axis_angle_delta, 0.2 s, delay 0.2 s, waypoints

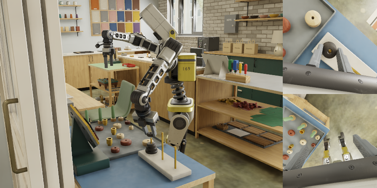R 465 -23 1183, 0 0 -100, 0 -100 0, 110. L 79 589 944, -15 -39 -91, -93 36 0, 34. Base. Camera -126 1788 1417, 19 -95 -23, -98 -19 -3

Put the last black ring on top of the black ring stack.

right position: 0.0 0.0 0.0
left position: -0.3 0.3 -0.2; rotation: 0.40 0.31 -0.87 0.4; gripper: 2.9
base: 0.0 0.0 0.0
